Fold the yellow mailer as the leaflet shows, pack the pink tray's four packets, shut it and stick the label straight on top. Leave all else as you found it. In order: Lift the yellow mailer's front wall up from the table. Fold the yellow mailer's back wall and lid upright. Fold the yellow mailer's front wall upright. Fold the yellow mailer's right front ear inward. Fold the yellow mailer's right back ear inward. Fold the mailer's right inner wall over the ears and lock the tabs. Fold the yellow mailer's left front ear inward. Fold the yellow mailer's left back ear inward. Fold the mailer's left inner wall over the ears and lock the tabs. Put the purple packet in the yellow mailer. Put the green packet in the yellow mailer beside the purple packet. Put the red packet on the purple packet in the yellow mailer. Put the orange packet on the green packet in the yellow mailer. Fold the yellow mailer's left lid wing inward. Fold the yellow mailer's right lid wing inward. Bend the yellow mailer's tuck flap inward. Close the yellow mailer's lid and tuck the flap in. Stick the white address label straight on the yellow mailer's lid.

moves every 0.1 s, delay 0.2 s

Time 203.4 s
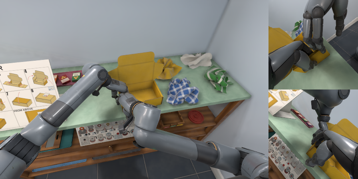C547 R488627337486595527455470584065t517506624i527587625m506589623r484587621e587611272 L482636358500600500402500483003t517462622i524442624m506442623r486442620e415598280

R501508501t500498500i500502500m500500502r500502500 Lt503476489i499517492m500507497r500501500
R502497501t500493500i501508500m500507503r499508500 Lt501489496i499507497m500503499
R504484501t500493500m500508502 L500502499t500501500i500499500m500499500r500499500
R509476503m500507501e505491511 L500501499t500501500
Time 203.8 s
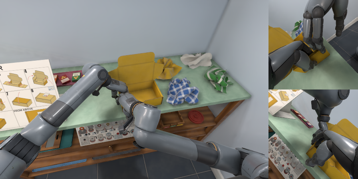C547 R488627337486595527455470584066t517506624i527587625m506588623r484587621e588612272 L482636358500600500402500483003t517462622i524442624m506442623r486442620e415598280

R516478505497501499500m500502499 L499501499t500501500i500498500m500498500r500498500
R529483513496501498500m500499499 L499499499t500501500i500498500m500498500r500497500
R541486521495502497500 L499494500t500505500i500496500m500495500r500495500
R548487525494502497500 L500481500t500512501i501489500m500489501r499490501
